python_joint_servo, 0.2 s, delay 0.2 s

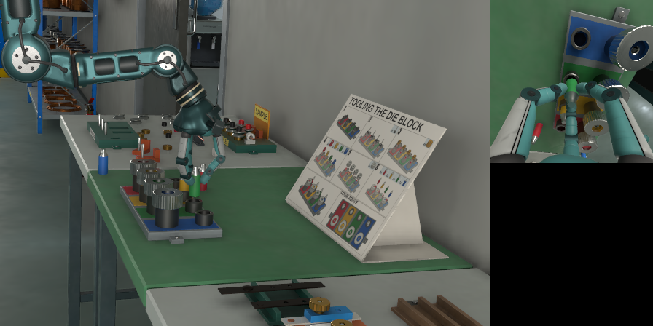R joints 4 -1 99 -11 -59 -163, 438 -46 891, 0 0 -100, -95 33 0, 17, tips 0 -17 152, 15 9 152, -15 8 152. Torso joints 829. Base. Camera 25 -1561 1296, 31 92 -23, 95 -31 6
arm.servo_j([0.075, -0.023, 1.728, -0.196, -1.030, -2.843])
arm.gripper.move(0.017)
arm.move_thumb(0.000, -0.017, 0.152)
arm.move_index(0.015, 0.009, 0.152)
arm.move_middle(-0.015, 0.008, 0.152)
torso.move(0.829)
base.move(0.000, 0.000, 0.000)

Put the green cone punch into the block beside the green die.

arm.servo_j([0.073, -0.023, 1.693, -0.199, -0.995, -2.836])
arm.gripper.move(0.003)
arm.move_thumb(0.000, -0.004, 0.146)
arm.move_index(0.001, 0.000, 0.144)
arm.move_middle(0.002, -0.001, 0.143)
